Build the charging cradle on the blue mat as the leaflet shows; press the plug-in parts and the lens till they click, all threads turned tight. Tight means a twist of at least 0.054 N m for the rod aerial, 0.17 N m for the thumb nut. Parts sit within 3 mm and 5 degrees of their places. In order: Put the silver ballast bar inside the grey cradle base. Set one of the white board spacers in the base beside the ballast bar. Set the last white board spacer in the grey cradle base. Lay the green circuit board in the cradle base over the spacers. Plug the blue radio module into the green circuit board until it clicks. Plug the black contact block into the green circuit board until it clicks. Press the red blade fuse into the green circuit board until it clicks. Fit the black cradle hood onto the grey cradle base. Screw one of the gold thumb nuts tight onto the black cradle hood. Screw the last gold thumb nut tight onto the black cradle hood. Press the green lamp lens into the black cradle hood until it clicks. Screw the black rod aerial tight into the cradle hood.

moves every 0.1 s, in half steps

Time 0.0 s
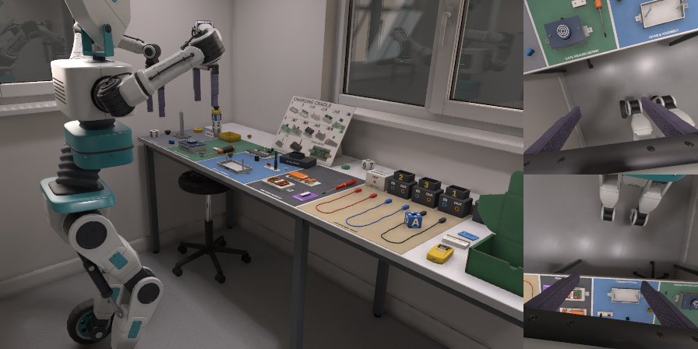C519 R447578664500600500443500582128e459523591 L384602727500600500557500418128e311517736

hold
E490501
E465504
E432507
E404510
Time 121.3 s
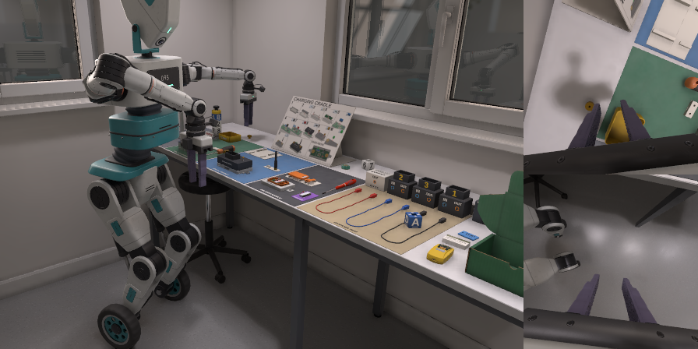C519 R445639605500600500566500425048e395539560 L484638842499600499471498404042e415564814

L509544592504422500500e563508493
L507554556502442499500
L506554522503466498500
L506532506503486498500
L504510500
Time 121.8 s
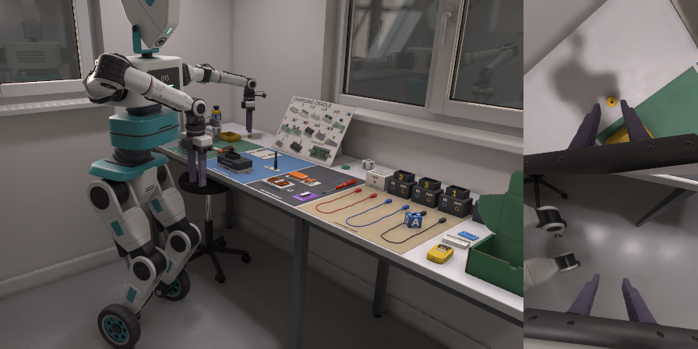C519 R445639605500600500566500425048e395539560 L484650856500600500518500402042e425566812

hold
hold
hold
hold
L502500499
L503500498
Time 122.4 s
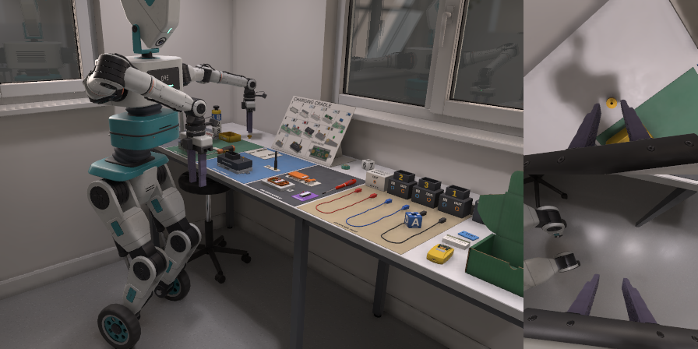C519 R445639605500600500566500425048e395539560 L485651855500600500517500401042e425566812

hold
hold
hold
L499520498
L499538498
L501536497
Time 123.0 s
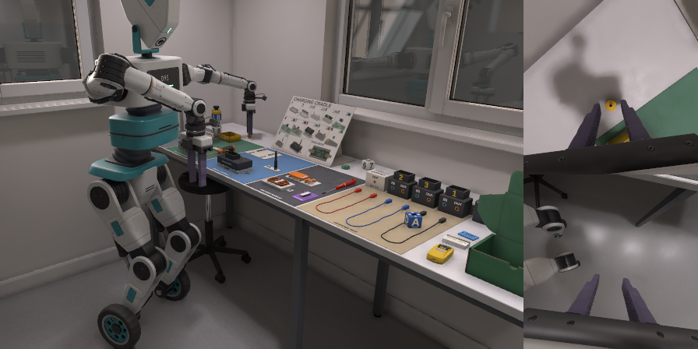C519 R445639605500600500566500425048e395539560 L485655855500600500517500401042e427567812

L500526500
L500512500
L500504500
hold
L500500500500500500475
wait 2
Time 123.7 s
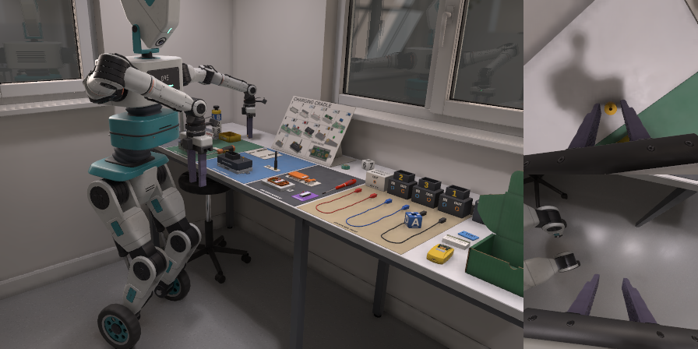C519 R445639605500600500566500425048e395539560 L485658855500600500517500401042e428567811

hold
hold
hold
hold
hold
L500468500498498501504
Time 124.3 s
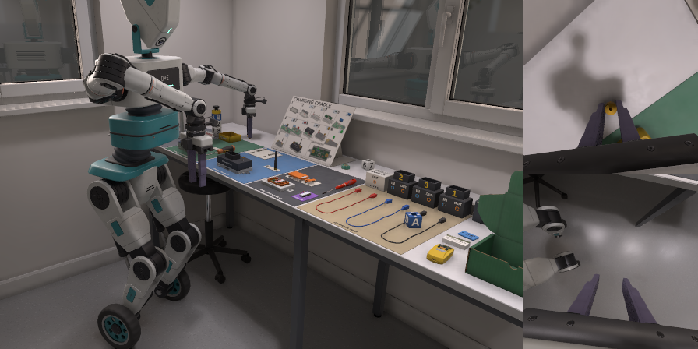C519 R446639605500600500566500425048e395539560 L485657855500600500517500401024e428567811

L501432497498494501500
L499406482501486502500
L497400463501478502500
L496428426500476500500e445496509
L497464391500476500500e443506505
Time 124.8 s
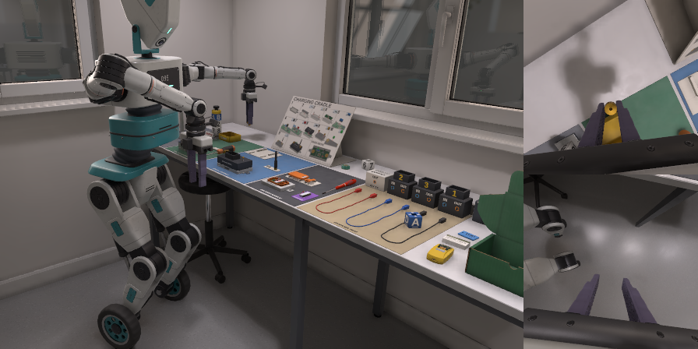C519 R445639605500600500566500425048e395539560 L485636843500600501533501406024e417564813

L497484375498478501500e457510502
L497492370497478502500
L496496369498478501500
L495494367498478501500
L496492369496478500500e504504500
